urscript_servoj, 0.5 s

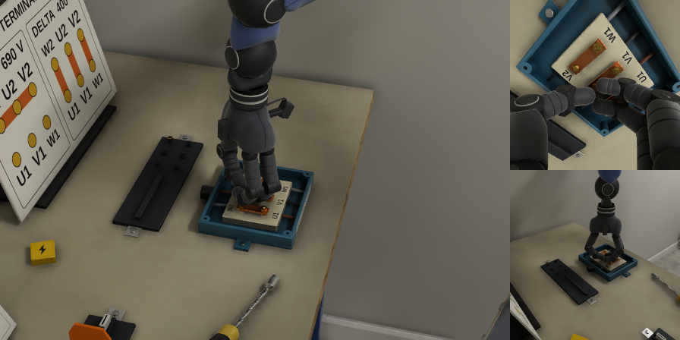R joints 109 37 -117 115 -68 7 6, 689 -166 832, 1 4 -100, -94 34 0, 0, tips 0 -11 159, 15 11 161, -15 7 159. Torso joints 591. Base. Camera -25 680 1718, 50 -62 -60, -77 -64 2
servoj([1.9020, 0.6473, -2.0407, 2.0140, -1.1839, 0.1204, 0.1067])
rq_move(255)
set_thumb([0.000, -0.011, 0.159])
set_index([0.015, 0.011, 0.161])
set_middle([-0.015, 0.007, 0.159])
set_torso([0.591])
set_base([0.000, 0.000, 0.0000])

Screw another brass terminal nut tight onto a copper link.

servoj([1.8648, 0.6525, -1.9843, 2.0181, -1.2512, 0.0667, 1.0745])
set_thumb([0.000, -0.008, 0.156])
set_index([0.015, 0.007, 0.159])
set_middle([-0.015, 0.008, 0.159])
